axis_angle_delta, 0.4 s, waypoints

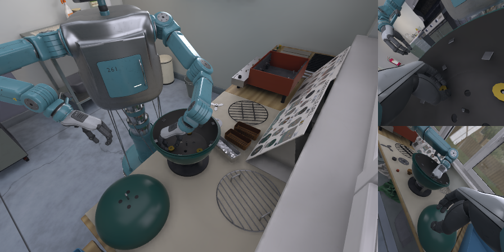R 479 -139 1003, 6 8 -99, 54 84 10, 33, tips 15 23 124, 23 71 125, 7 71 125. L 523 99 901, 0 -6 -100, 37 93 -6, 14, tips 21 -34 123, 23 -62 124, 6 -65 125. Base. Camera 1033 8 1492, -69 23 -68, 37 93 -5

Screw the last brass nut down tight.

right position: 0.1 0.0 -0.1; rotation: -0.87 -0.50 0.02 0.3; gripper: 3.3; thumb: 0.0 0.0 0.0; index: 0.0 0.0 0.0; middle: 0.0 0.0 0.0
left position: 0.3 0.1 0.2; rotation: 0.04 0.06 1.00 7.5; gripper: 2.0; thumb: 0.1 0.3 0.0; index: 0.0 -0.4 0.0; middle: -0.1 -0.2 0.0
base: 0.0 0.0 0.0
